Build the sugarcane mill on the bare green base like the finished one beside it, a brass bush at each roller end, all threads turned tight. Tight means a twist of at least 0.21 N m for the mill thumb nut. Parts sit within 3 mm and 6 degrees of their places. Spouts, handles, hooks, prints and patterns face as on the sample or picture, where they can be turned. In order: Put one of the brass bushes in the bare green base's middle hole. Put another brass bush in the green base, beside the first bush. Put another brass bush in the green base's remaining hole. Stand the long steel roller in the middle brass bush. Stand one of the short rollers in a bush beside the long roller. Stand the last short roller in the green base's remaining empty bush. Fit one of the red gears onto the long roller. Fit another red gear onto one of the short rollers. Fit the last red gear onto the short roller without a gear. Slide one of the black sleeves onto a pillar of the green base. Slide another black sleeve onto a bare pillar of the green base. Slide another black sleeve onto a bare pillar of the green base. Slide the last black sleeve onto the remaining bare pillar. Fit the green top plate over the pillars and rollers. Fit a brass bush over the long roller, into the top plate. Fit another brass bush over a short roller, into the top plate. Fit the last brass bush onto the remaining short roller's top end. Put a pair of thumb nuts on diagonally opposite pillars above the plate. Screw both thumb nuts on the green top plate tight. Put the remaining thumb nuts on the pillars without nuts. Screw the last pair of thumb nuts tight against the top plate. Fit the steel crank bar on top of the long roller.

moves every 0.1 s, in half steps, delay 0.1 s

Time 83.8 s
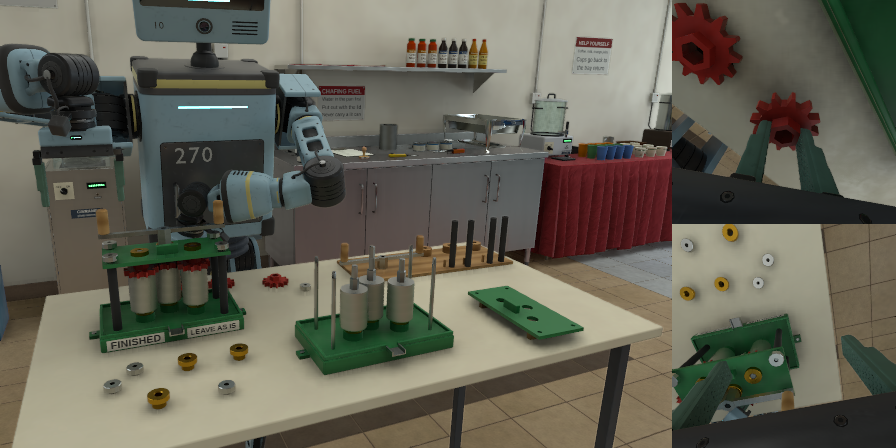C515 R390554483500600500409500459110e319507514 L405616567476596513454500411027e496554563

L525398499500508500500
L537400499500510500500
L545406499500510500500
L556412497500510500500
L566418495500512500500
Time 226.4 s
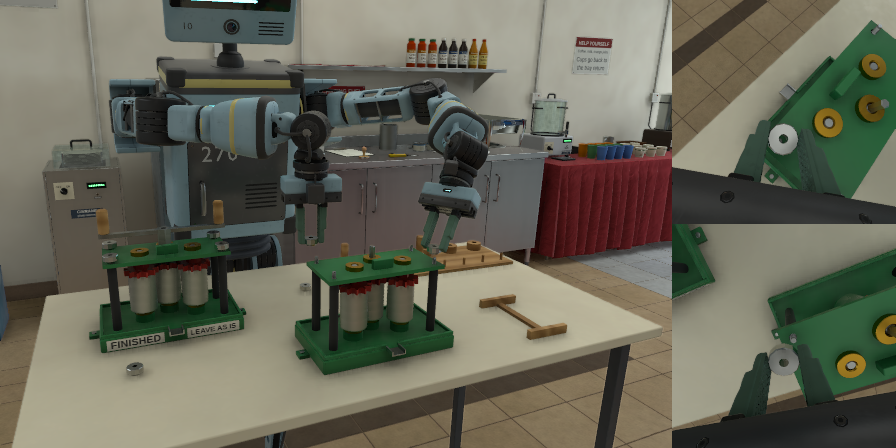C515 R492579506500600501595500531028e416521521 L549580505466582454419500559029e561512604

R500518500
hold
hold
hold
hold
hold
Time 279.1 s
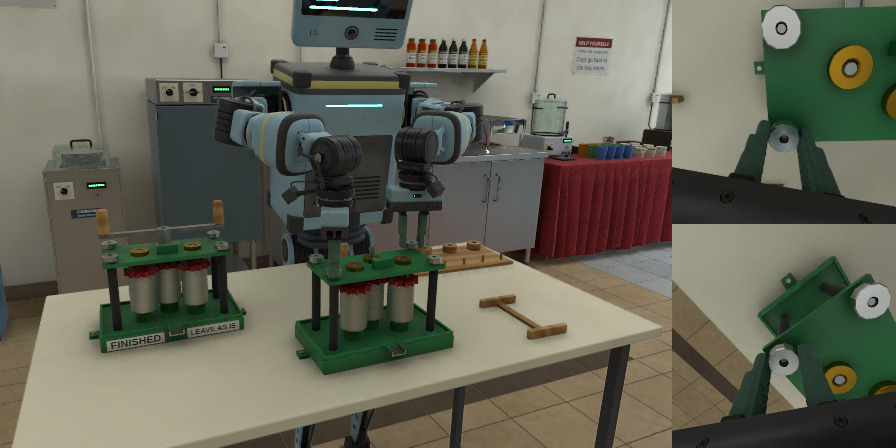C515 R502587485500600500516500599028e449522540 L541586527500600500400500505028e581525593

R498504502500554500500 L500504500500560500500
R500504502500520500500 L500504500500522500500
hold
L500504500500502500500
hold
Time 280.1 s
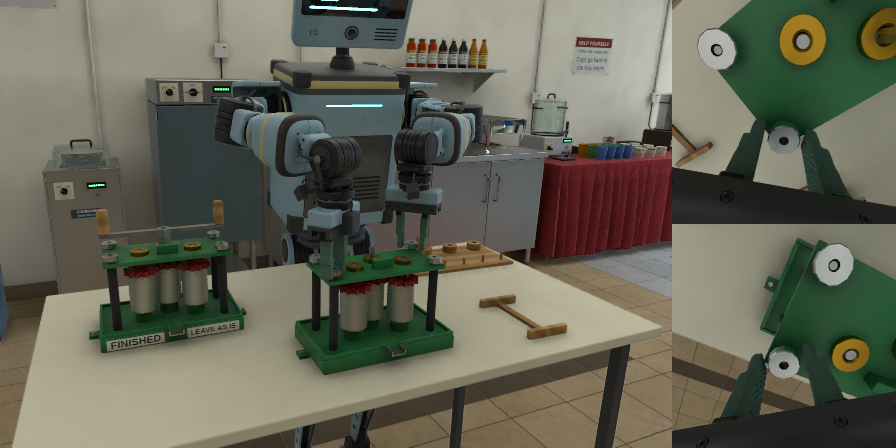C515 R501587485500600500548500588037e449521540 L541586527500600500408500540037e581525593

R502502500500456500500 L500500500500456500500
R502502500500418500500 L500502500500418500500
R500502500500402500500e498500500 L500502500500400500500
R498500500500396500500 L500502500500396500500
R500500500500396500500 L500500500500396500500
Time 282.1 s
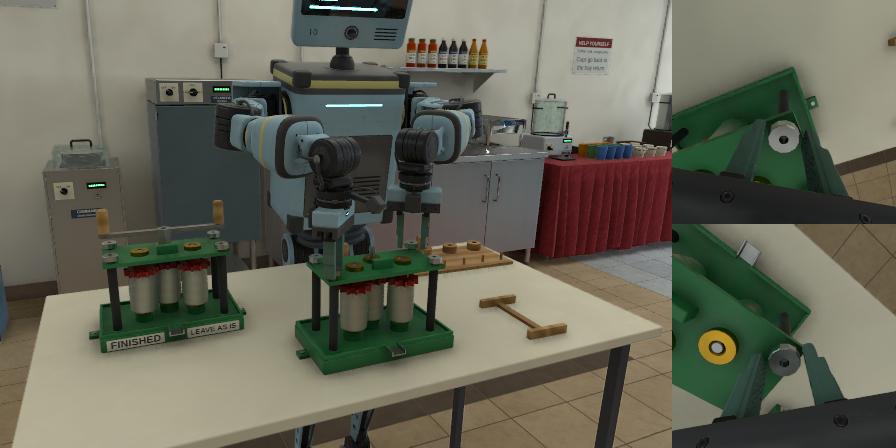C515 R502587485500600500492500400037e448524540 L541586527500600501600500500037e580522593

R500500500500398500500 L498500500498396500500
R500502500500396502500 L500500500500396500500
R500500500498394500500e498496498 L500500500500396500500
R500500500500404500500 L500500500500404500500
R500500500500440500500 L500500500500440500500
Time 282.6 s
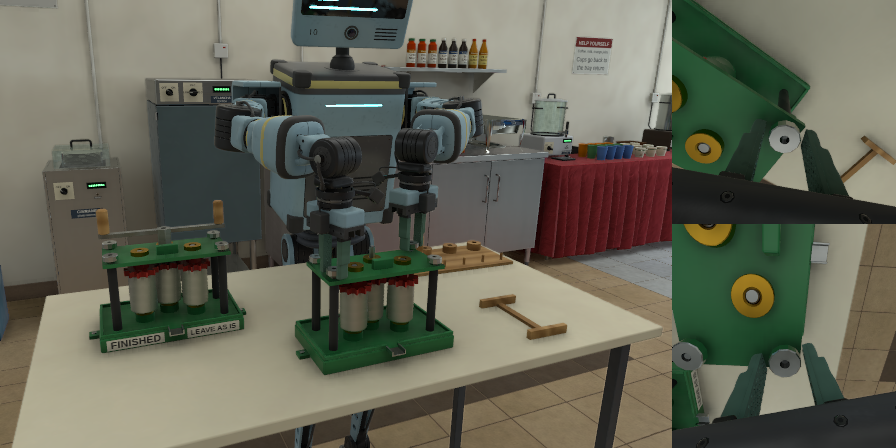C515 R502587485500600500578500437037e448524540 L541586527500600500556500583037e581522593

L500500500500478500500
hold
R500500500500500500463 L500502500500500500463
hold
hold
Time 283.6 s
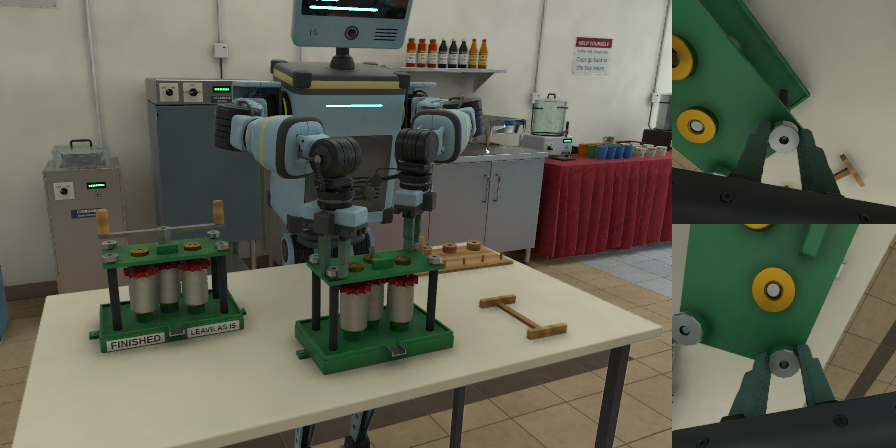C515 R502587485500600500574500433028e448525540 L541586527500600500561500579028e581522593

R498500502500612500500 L500500500500610500500
R498500502500612500500 L500500500502612500500
R498500502500612500500 L500500500502612500500
R498500502500612500500e502496500 L500500500500612500500
R498500502500610500500 L500500500500610502500
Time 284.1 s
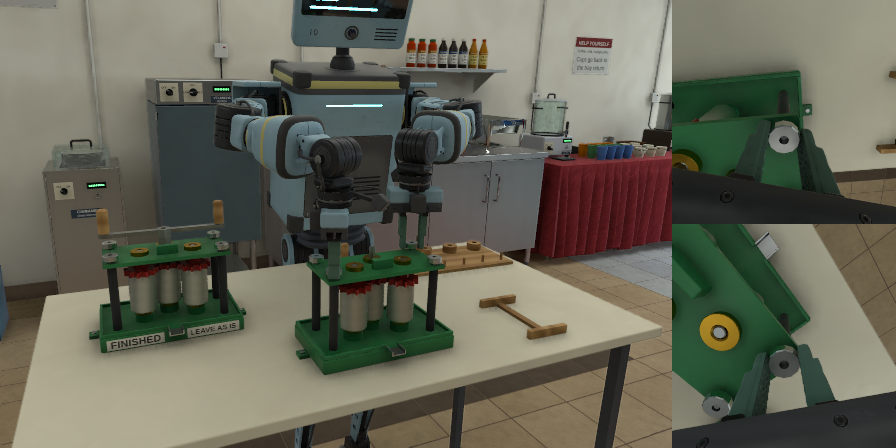C515 R502587485500600500479500402028e448524540 L541586527500600501599500487028e580523593

R498500502502610500500 L500500500500610502500
R498500502502610500500e500496498 L500500500500610502500
R498500502500612500500 L500500500500610502500
R498500502500612500500 L500500500502612500500
R498500502500612500500e500496500 L500500500502612500500
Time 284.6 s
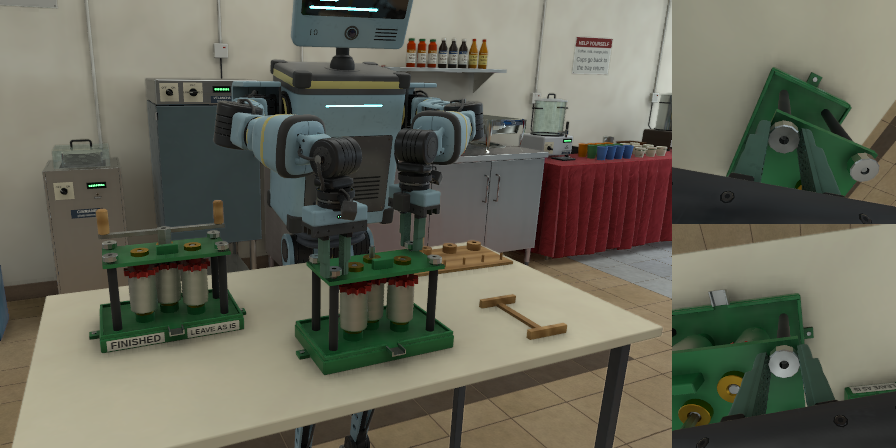C515 R502587485500600500405499469028e448523540 L541586527500600500539500408028e581524593

R500500502500612500500 L500500500502610502500
R500500502500612500500 L500500500502612502500
R500500502500610498500e498496500 L500500500500612500500
R500500502500610498500 L500500500500610500500
R500500502500610500500 L500500500502610500500
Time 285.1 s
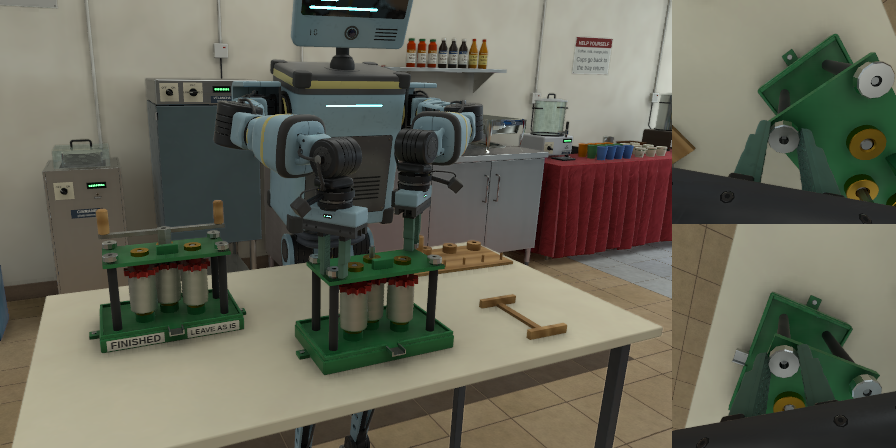C515 R502587485500600500425500567028e449523540 L541586527500600500439500421028e581524593

R500500502500612500500 L500500500500612500500
R500500502500604500500e498492500 L500500500500602500500
R500500502500564500500 L500500500502564500500
R500500502500524500500
L500500500500504500500
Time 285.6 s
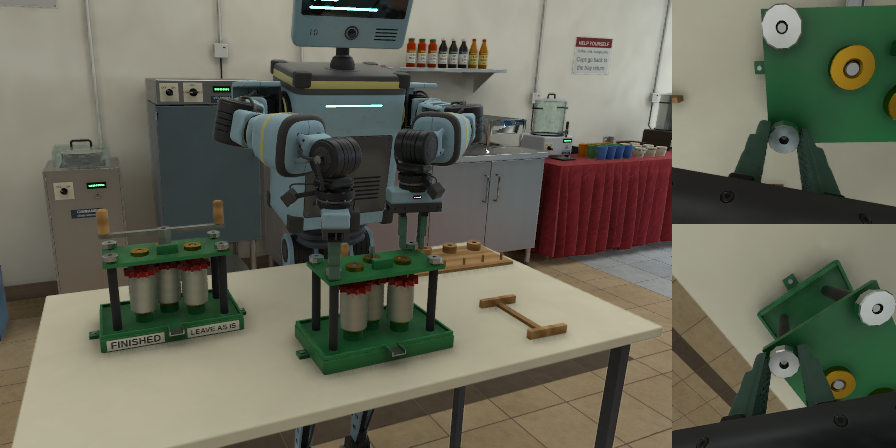C515 R502587485500600500497500600028e449522540 L541586527500600501401500489028e581525593

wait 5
L502500500
hold
hold
R500500502500498500510 L502500500500500500510
R500500502500498500509 L502500500500500500509
hold
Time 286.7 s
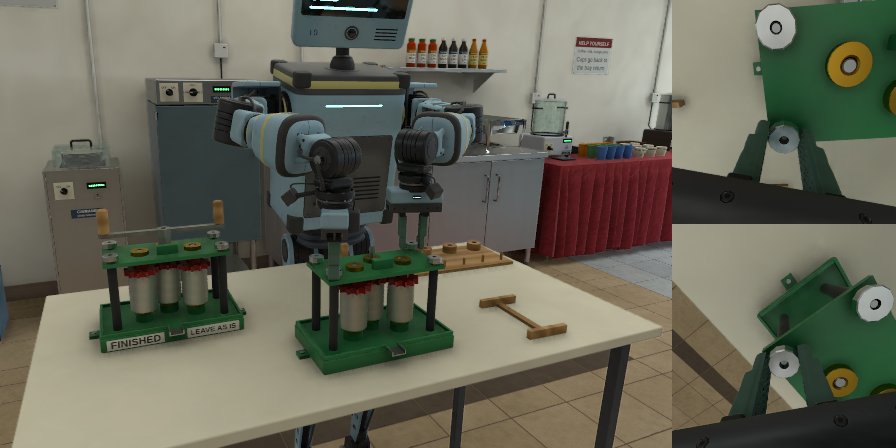C515 R502587485499600500498500600035e449522540 L541586527500600501401500489038e581525593

hold
R500500498500476500500 L498500500500476500500
R500500498500434500500 L500500500500434500500
R500500500500406500500 L500500500500406500500
R500500500500398500500e500500500 L500500500498398500500
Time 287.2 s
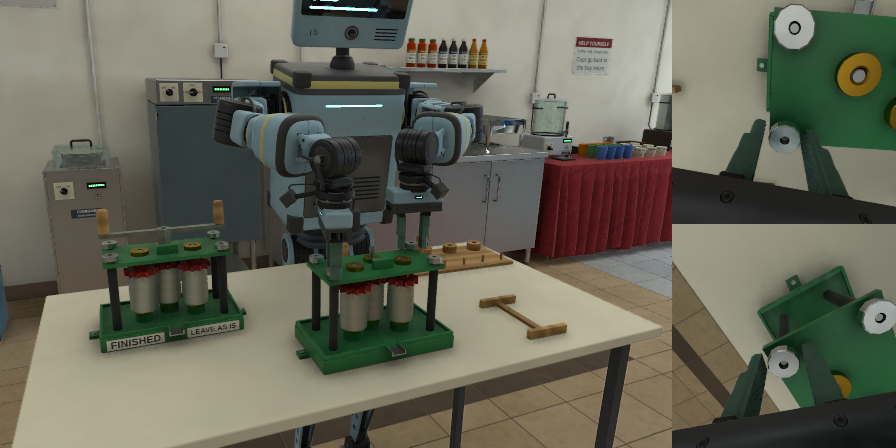C515 R502587485500600500466500594037e448523540 L541586527500600501409500458037e581525593

R500500500500396500500 L500500500498398498500
R500498500500396500500 L500500500500396498500
R500500502500398500500 L500500500500396500500
R500500500500396500500e502498500 L500500500500396500500e500492500
R500500500500396500500 L500500500500396500500
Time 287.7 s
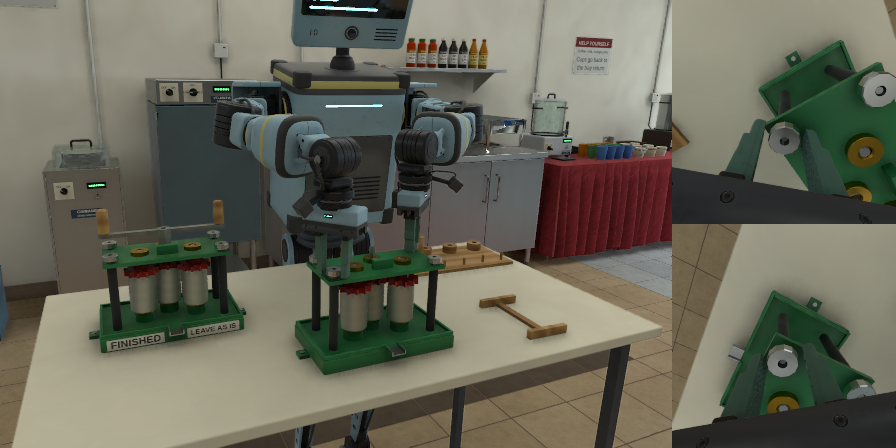C515 R501587485500600500403500524037e448523540 L541587527500600501484501401037e581524593

R500498498500396500500 L498500500498396500500
R500502500500396500500 L498502502500396500500
R500502500500396500500e502498500 L500500500500396500500
R500500500500396500500 L500498500500396498500
R502498500500398500500 L500498500500398498500
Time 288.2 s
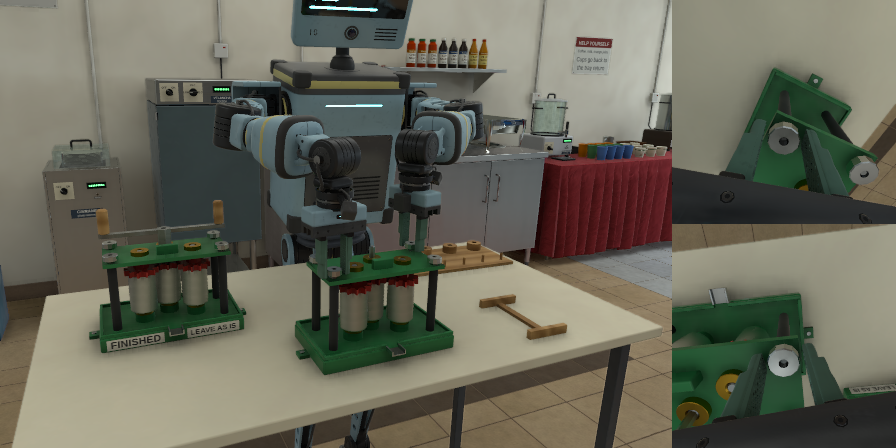C515 R501587485500600500426500432037e448523541 L541587527500600501573501432037e581523593

R500502502500398500500 L500502500500398500500
R500500500500396500500 L500502500498398500500
R500500500500396502500e500496500 L500500500498396498500
R500500500500396500500 L500498500500396498500
R500500500500396500500 L500500500500396500500
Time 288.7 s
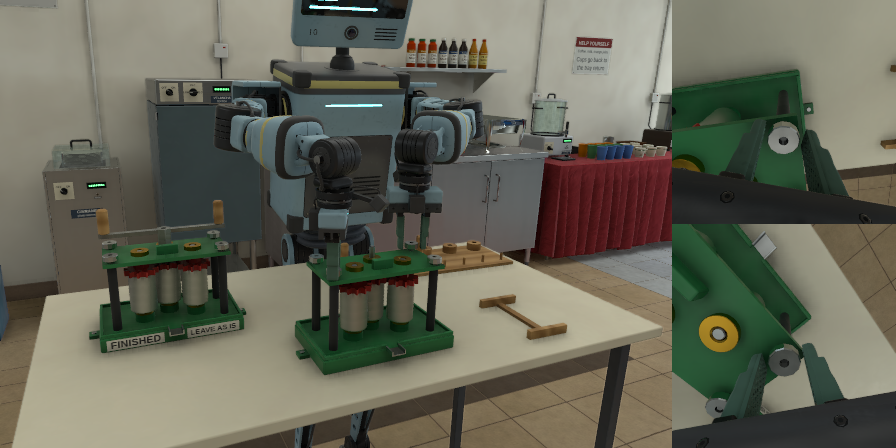C515 R502587485499600500514500401037e448524540 L541587527500600501598500522037e581523593

R498500500500396500500 L500498500498396500500
R500500500500396500500e500496500 L500500500500396500500
R500500500500396500500 L500500500500396500500
R502498500500398500500 L500500500500396500500
R500500500500398500500 L500500500500398500500e496488501
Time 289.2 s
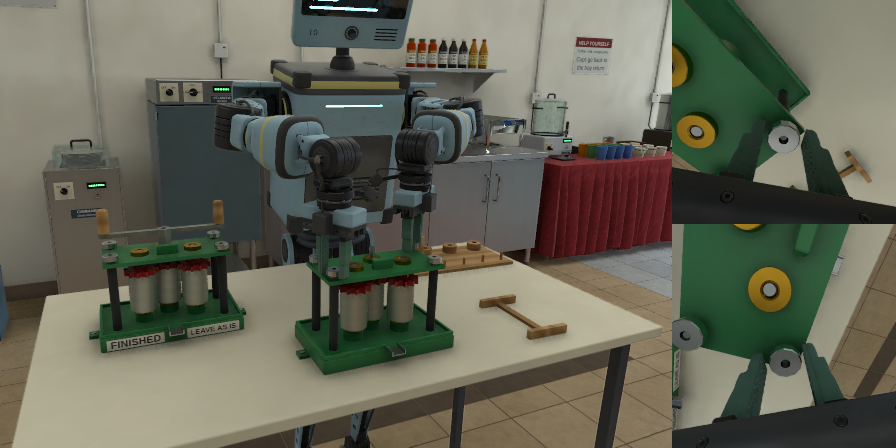C515 R502587485499600500590501457037e448525540 L541587527500600500536500593037e581522593

R500500498500420498500 L500500500500420498500
R500500500500462500500 L500498500500462500500
R500504502500490500500
L500500500500500500500
R500498498500500500463 L500500500500500500463
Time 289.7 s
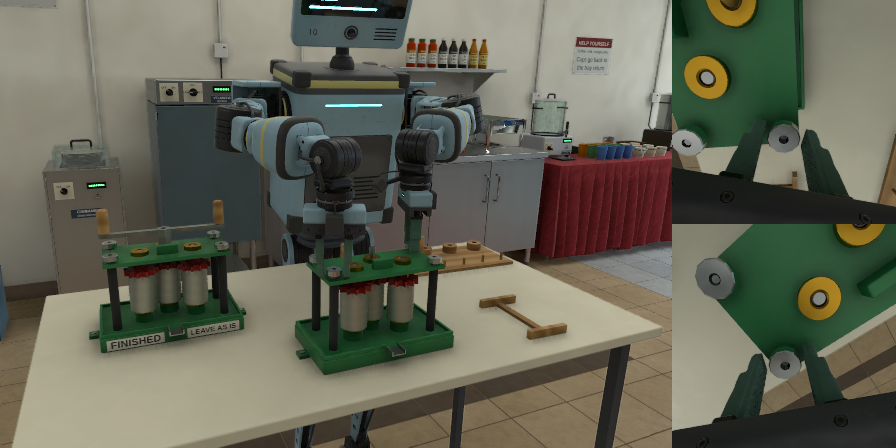C515 R502588485500600500600500503037e448525541 L541587527499600501490499599037e581520593

L500500500
R500500500 L500500500
hold
R498500500500526500500 L500500500500526500500
R498500500500570500500e496494499 L500500500500570500500
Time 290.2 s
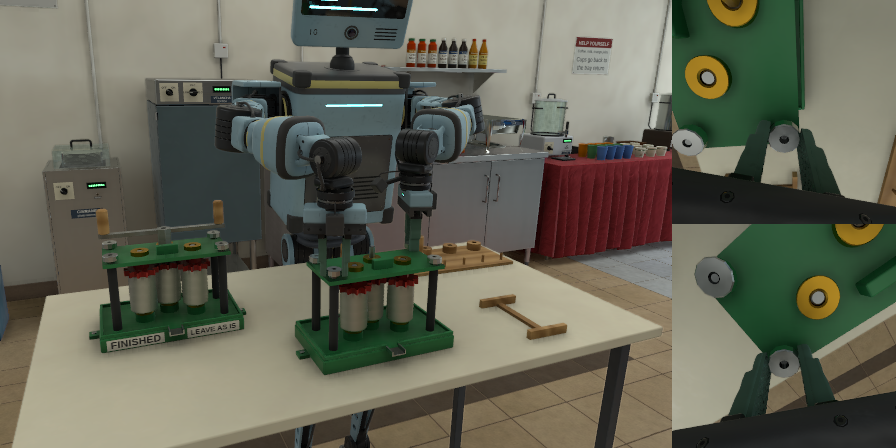C515 R502587485500600500600500500028e449525541 L541587527500600500492499600028e580520593

R498500500500600500500 L500500500500600500500
R498500500500610500500 L500500502500608500500
R498500500500612500500 L500500502500612500500
R498500500500612500500e500494500 L500500502502612500500
R498500500500612500500 L500500502502610500500
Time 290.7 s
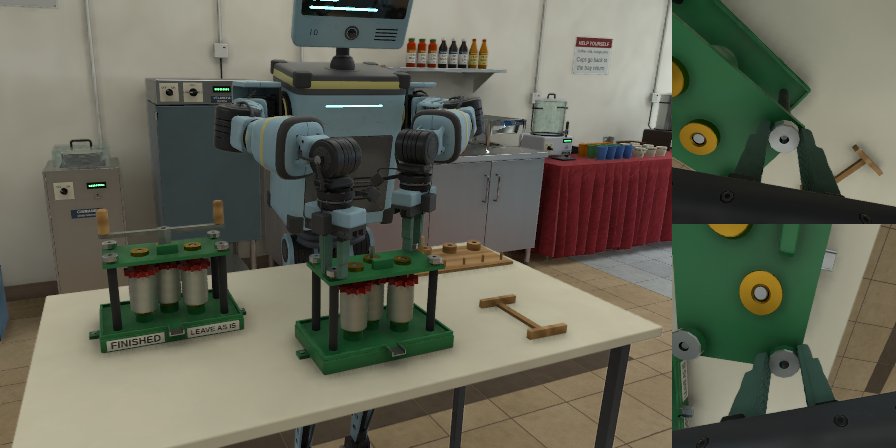C515 R502587485500600500558500419028e448524540 L541587527500600500576500565028e581522593

R498500502500610502500 L500500502500610500500
R498500502500612502500 L502500502502612500500
R498500502500610500500e500496500 L502500502502610500500
R498500502500610500500 L502500502500610500500
R498500502500612500500 L502500502502612500500
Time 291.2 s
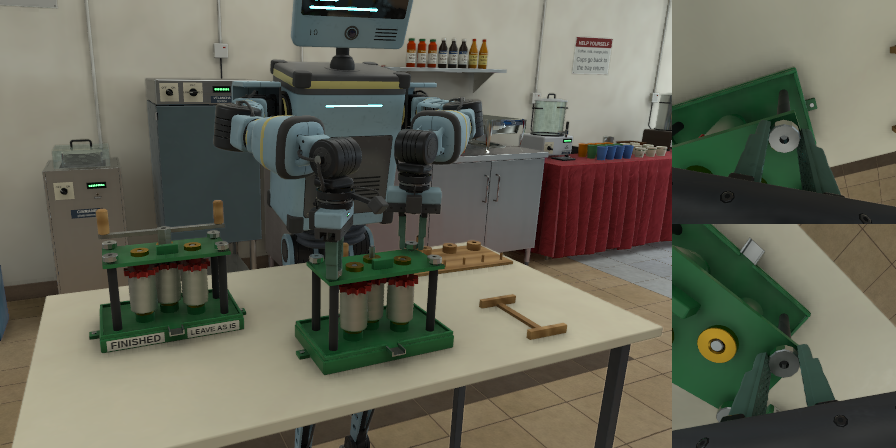C515 R502587485500600500460500408028e448524540 L541587527500600500594500467028e581523593

R498500502502612500500e500496500 L502500502502612500500
R498500502502610500500 L502500502502610502500
R498500502500612500500 L502500502502610502500
R498500502500612500500 L504500503502610500500
R498500502502612500500e502494500 L504500503502612500500
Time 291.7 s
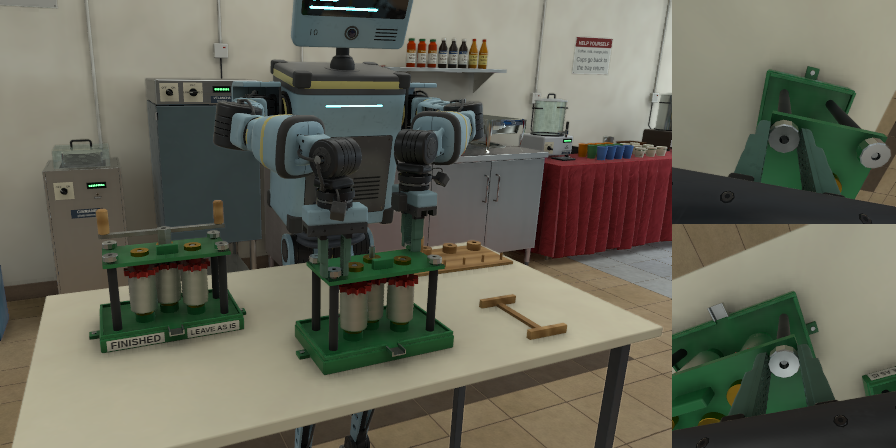C515 R502587485500600500401500490028e448524540 L541587527500600500518500402028e581524593

R500500502502610500500 L504500501502610500500
R500500502500610500500 L504500501502610500500
R500500502500612500500 L504500501502612500500
R500500502500586500500e502494500 L502500500500586500500
R500500502500540500500 L502500500500540500500
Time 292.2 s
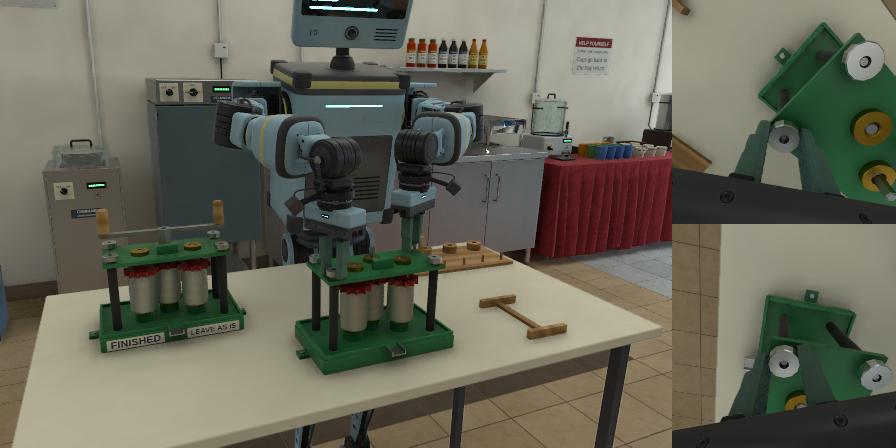C515 R502588485500600500440500580028e449523540 L541587527500600500425500433028e582525593

R500500502500510500500
hold
hold
R500500502500500500510 L502500500500500500510
R500500502500500500509 L502500500500500500509
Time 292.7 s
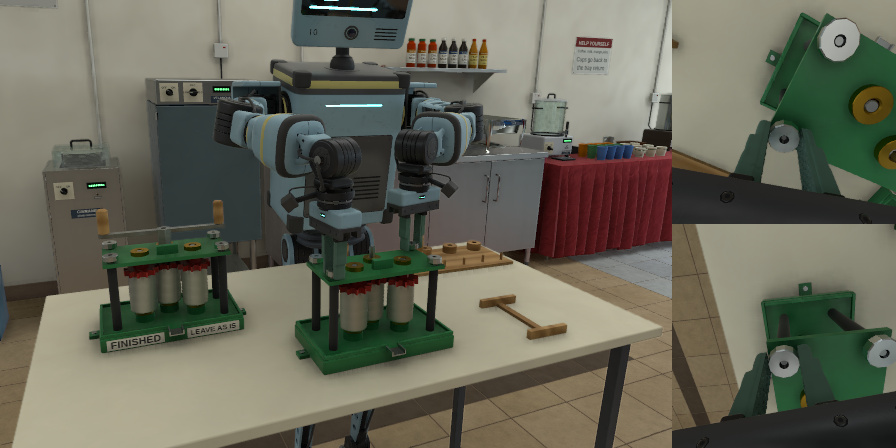C515 R502588485500600500448500586031e449522540 L541587527500600500419500441030e581525593

hold
hold
R500500500500476500500 L500500500500476500500
R500500500500434500500 L500500500500436500500
R500500500500406500500 L500500500500406498500
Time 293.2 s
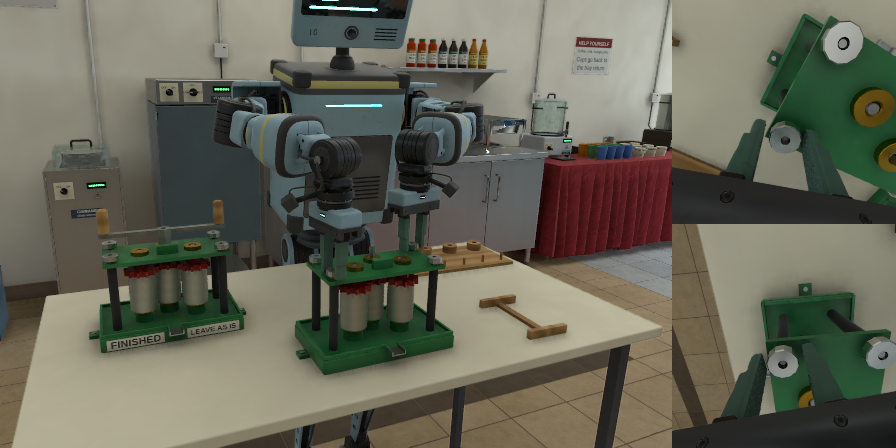C515 R501588485500600500437500577037e448523540 L541587527499600500428500430037e582524593

R500500500500398500500 L500500500500398498500
R500500500500396500500e502498500 L498500500500396500500
R500500500500396500500 L500500500500396500500
R502498498500396500500 L500500500500396500500
R500502500500396500500 L500500500498396498500
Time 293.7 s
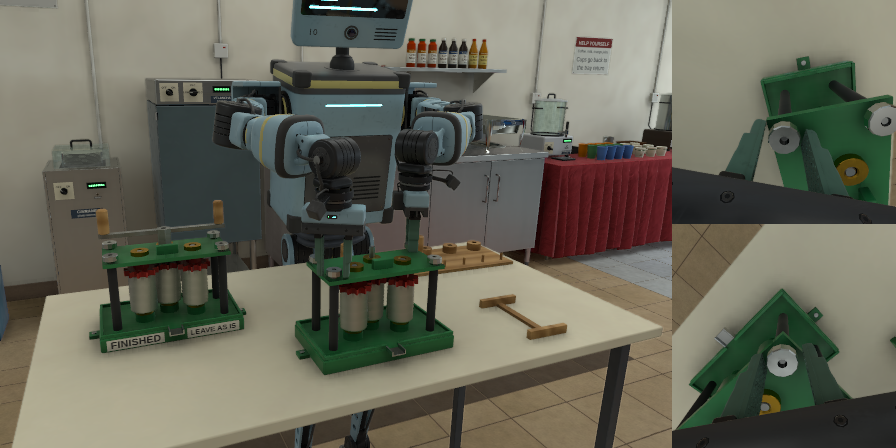C515 R502587485500600500400500492037e448524541 L541587527500600501517501401037e581524593

R500502500500396500500e500498498 L500500500498398498500
R498500500500396502500 L500500500500396500500
R502498500500396500500 L500500500500396500500
R502498500500396500500 L500498500500396500500
R498500500500396500500e500498500 L500500500500396500500
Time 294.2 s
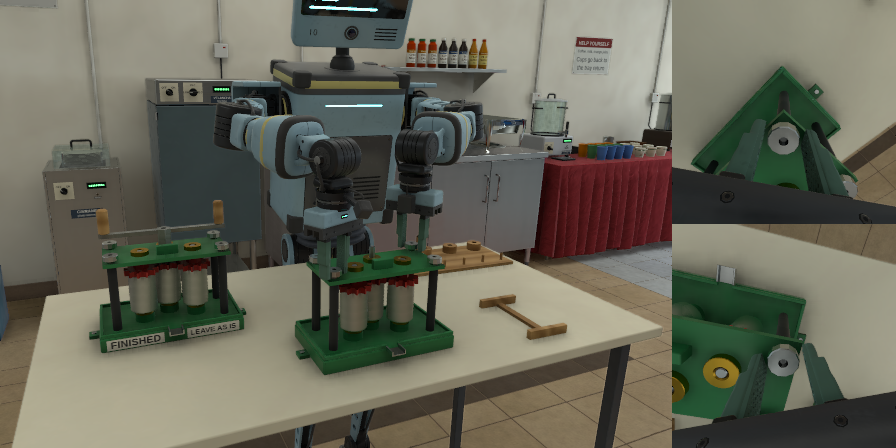C515 R502587485500600500451500413037e448524540 L541587527500600501591501459037e581524593

R498502500500396500500 L500502500500396498500
R500500500500398500500 L500500500500398498500e496488499
R500500502500396500500 L498500500498398500500
R500500500500396500500 L500498500498398500500
R500500500500398500500e502498500 L500500500500396500500
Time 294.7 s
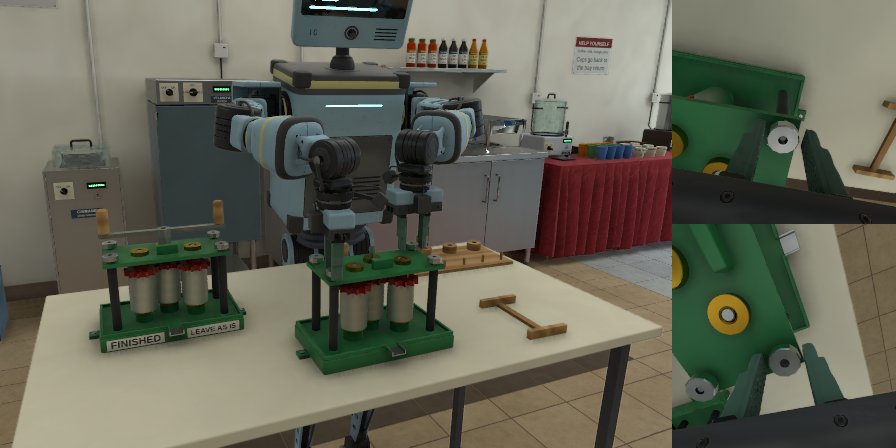C515 R501587485500600500546500411037e448525540 L541587527500600500585500552037e581522593

R502500500498398500500 L500500500500396500500
R502498498498396500500 L500500500500396498500
R500502500500396500500 L500500500500396498500
R500500500500396500500e500498500 L500500500500396500500
R498500500500396500500 L500500500500396500500
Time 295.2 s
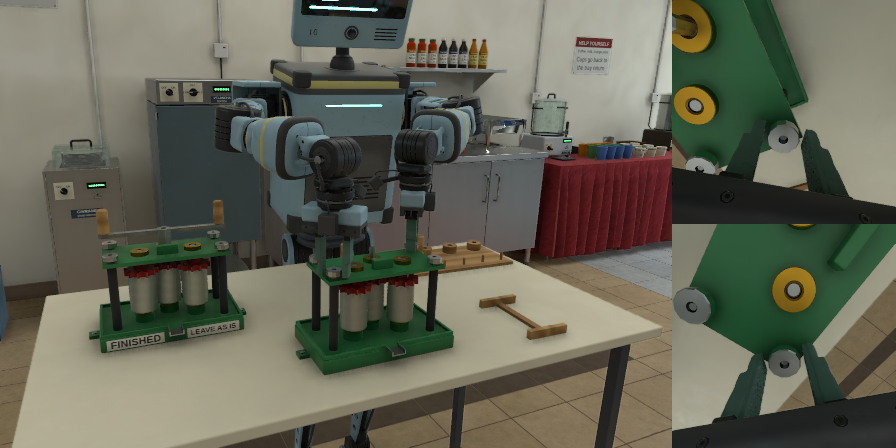C515 R502588485500600500599500489037e448525540 L541587527500600501503499600037e581521593

R500498500500398500500 L500500500500398500500
R500502500500420500500 L498500500500420500500
R500500500500462500500 L500500500500462500500
R500500500500490500500
hold
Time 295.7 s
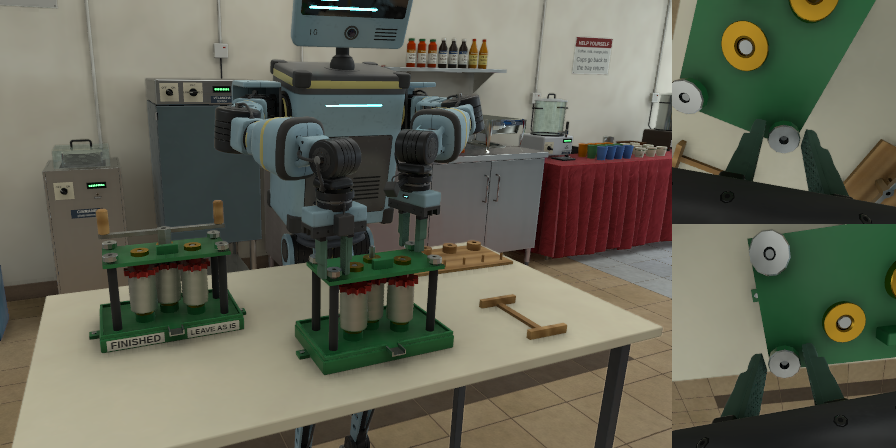C515 R502587485500600500585500552037e448525540 L541587527500600501441499581037e580520593

R500500500500500500463 L500498500500500500463
hold
L500500500
hold
R500500500500526500500e500492500 L500500500500526500500
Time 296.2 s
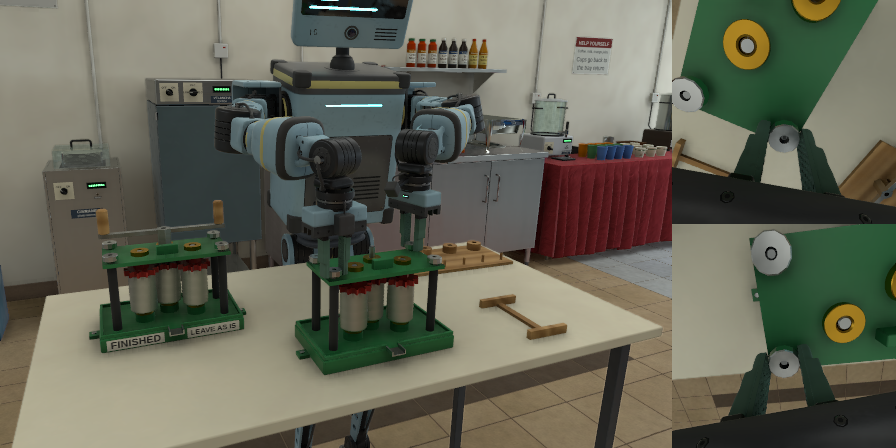C515 R502587485500600500585500552028e448525540 L541587527500600501441499581028e580520593

R500500500500570500500 L500500500500570500500
R500500500500600500500 L500500500500600500500
R500500500500608500500 L500500500500608500500
R498500500500612500500e500496500 L500500500500612500500
R498500500500612500500 L500500500502610500500
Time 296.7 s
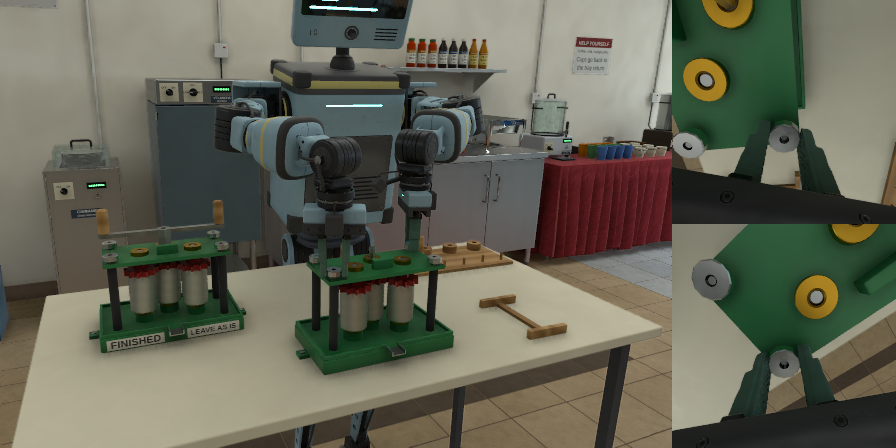C515 R502587485500600500598500479028e448525540 L541587527500600500514500599028e581521593

R498500500500610500500 L500500502502610500500
R498500500500610500500e500496500 L500500502500612500500
R498500500500610500500 L500500502502610500500
R498500500500612500500 L500500502502610500500
R498500502500612500500 L500500502502612500500
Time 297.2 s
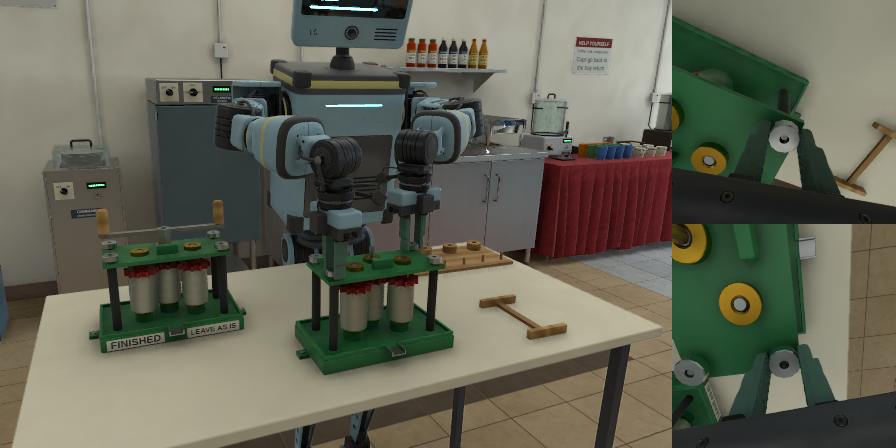C515 R502588485500600500531500405028e448524540 L541587527500600500592500539028e581522593

R498500502500612500500e498494500 L502500502502612500500
R498500502500612500500 L502500502502610500500
R498500502500610500500 L502500502500610502500
R498500502500610500500 L502500502502610502500
R498500502502610500500e500494500 L502500502502610500500
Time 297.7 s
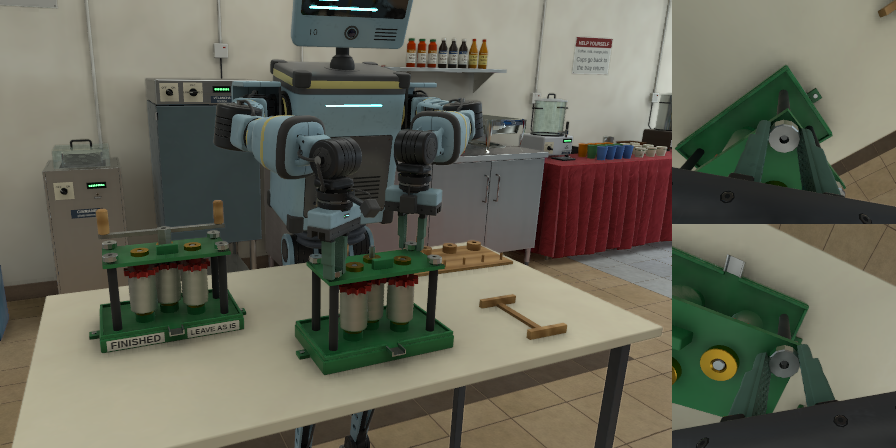C515 R502588485500600500433500426028e448524540 L541587527500600500579500439028e581523593

R498500502502612500500 L502500502502610500500
R497500504500612500500 L502500502502610500500
R497500504500610500500 L502500502502612500500
R499500504502610500500e502496500 L504500503502612500500
R500500502502586500500 L504500501502586500500
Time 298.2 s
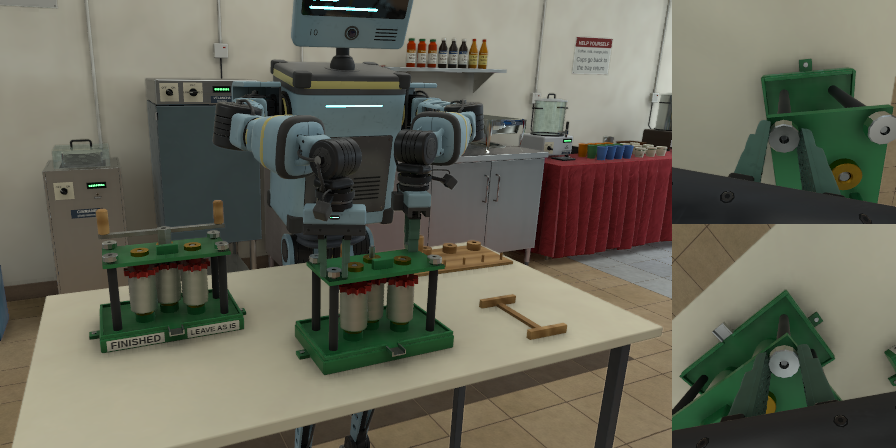C515 R502588485500600499402500521028e448523540 L541587527500600500486500401028e582524593

R500500502500542500500 L502500500502540500500
hold
hold
hold
R500500502502498500510 L502500500500498500510
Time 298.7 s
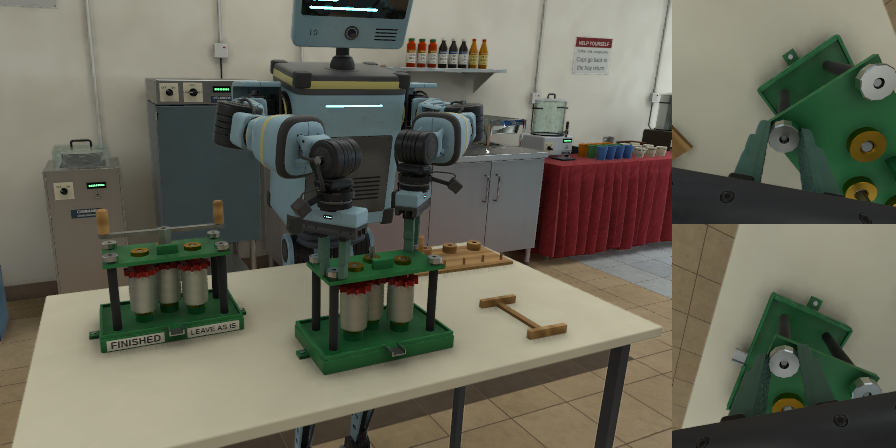C515 R502588485500600500412500548028e448523540 L541587527500600500459500409028e581524593

R500500502502498500509 L502500500500498500509
L502500500
hold
R500500500500474500500 L500500500500476500500
R500500500500430500500 L500500500500430498500
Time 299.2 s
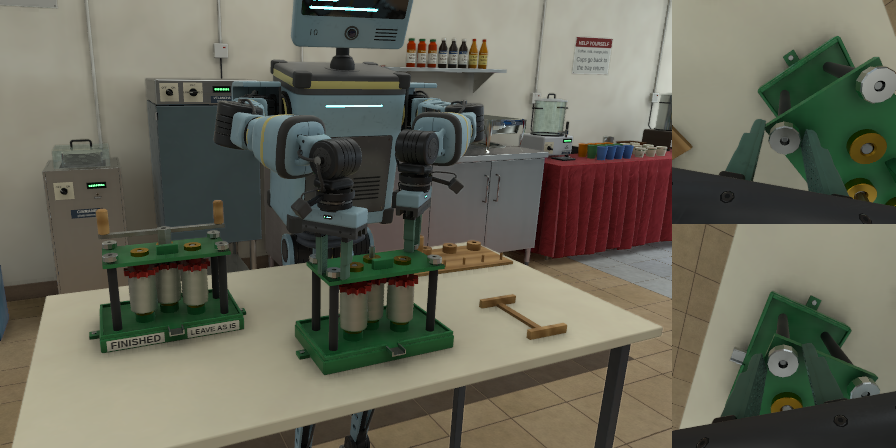C515 R502588485499600500409499541037e449523540 L541587527500600500466500406037e582524593

R500500500500402500500e498498502 L500500500500400498500
R500500500500390500500 L498500500500390500500
R500500500500388500500 L500500500500390500500
R500502500500388500500 L500500500500388500500
R500500500500390500500e500498500 L500500500498390500500
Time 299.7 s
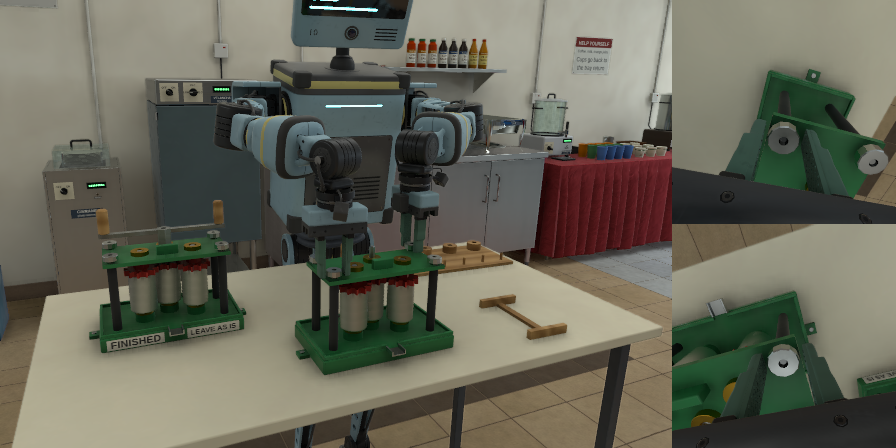C515 R502588485500600500416500445037e448524540 L541587527500600501561501421037e581524593

R500500500500390500500 L500500500498390498500
R500500500500390500500 L500500500500390498500
R500502502500390500500 L500500500500390500500
R500500500500388500500e500498500 L500500500500388500500e500490500
R500498500500390500500 L500500500500390500500
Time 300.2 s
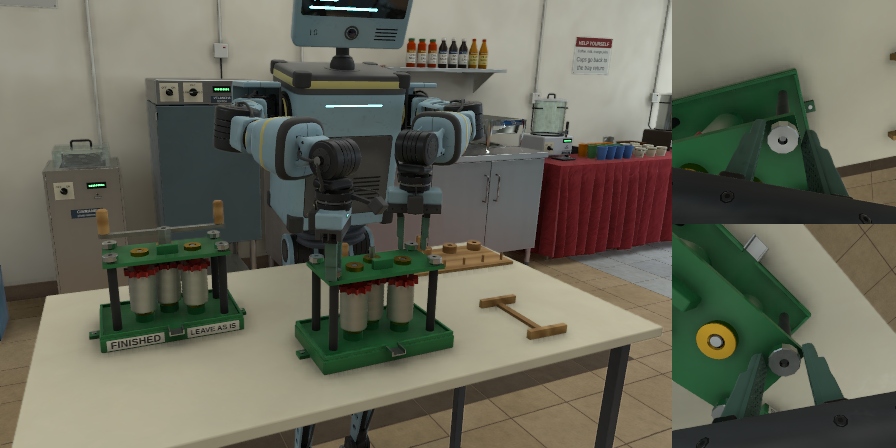C515 R502588485500600500505500400037e448524540 L541587527500600501599500513037e581523593

R500498500500390500500 L500500500500390500500
R500502500500388500500e502500500 L498500500500388500500
R500500500500388500500 L500500500500388498500
R500498500500390500500 L500500500500390498500
R500502500500390500500 L500500500500390498500
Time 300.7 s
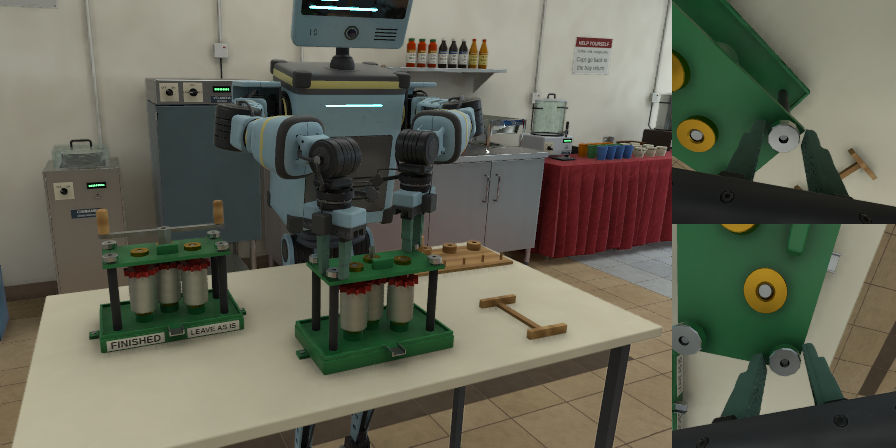C515 R501588485500600500589501454037e448525540 L541587527500600501539499592037e581522593

R502500500500388500500e500498500 L498500500498390500500
R500500500500390500500 L498500500498390500500
R500500500500390500500 L500500502500388500500
R500500500500414500500 L502498500500414500500
R500500500500460500500 L502500500500460500500
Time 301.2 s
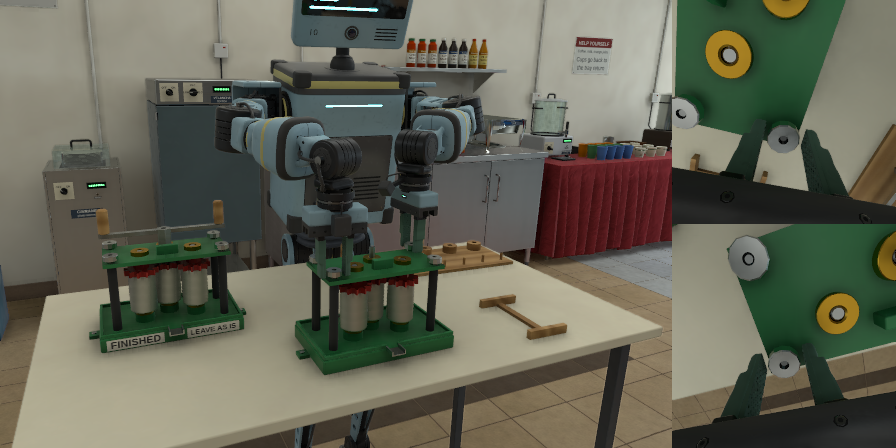C515 R502588485499600500588500548037e448525540 L541587527500600500445500584037e581520593

L500500500
hold
R500500500500500500463 L500500500500500500463
L500500500
hold
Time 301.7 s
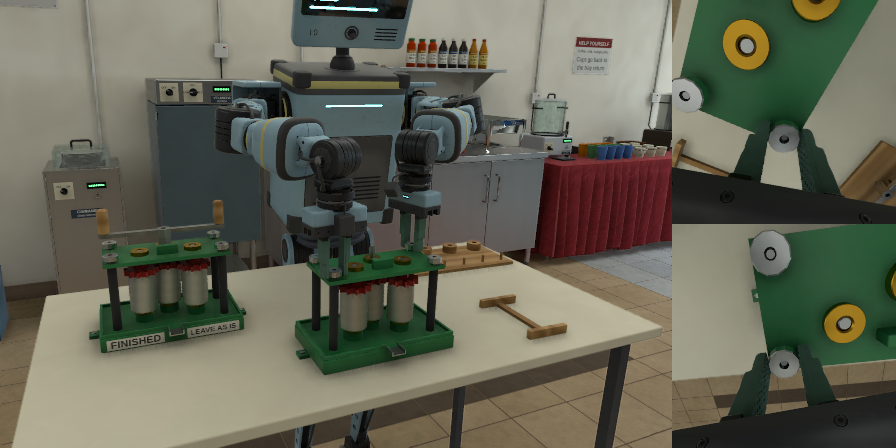C515 R502588485499600500586500552029e448526540 L541587527500600500441500581029e581520593

hold
R500500500500524500500e498494500 L500500500500526500500
R500500500500570500500 L500500500500570500500
R500500500500600500500 L500500500502600500500
R500500500500608500500e500496502 L500500500502608500500
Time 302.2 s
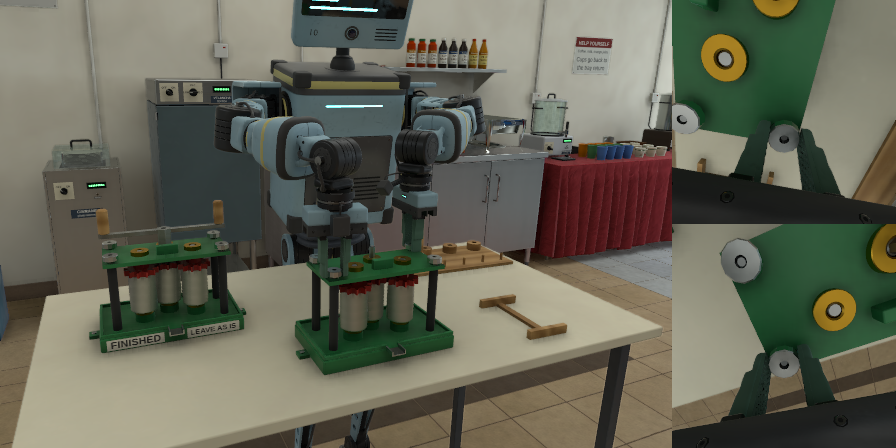C515 R502588485499600500599500510028e448525540 L541587527500600500482500598028e581521593

R498500500500610500500 L500500500500610500500
R498500500500610500500 L500500502500610500500
R498500500500612500500e500498500 L500500502502612500500
R498500500500612500500 L500500502502610500500
R498500500500612500500 L500500502502612500500
